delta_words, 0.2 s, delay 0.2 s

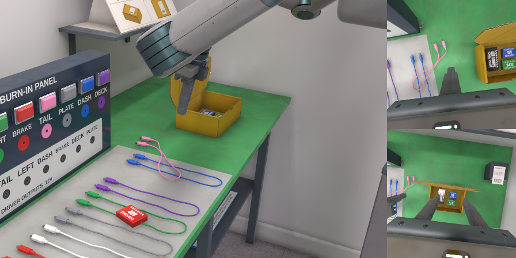R 73 321 1525, -19 98 10, 43 -1 90, 73. L -2 501 1275, -16 98 13, 43 -5 90, 0. Base. Camera 629, 3 40 91, 100 -7 0

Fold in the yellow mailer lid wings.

R left 41 down 9 away 18 tipnear 1 L left 1 down 1 tipaway 0 open 1 B500500500
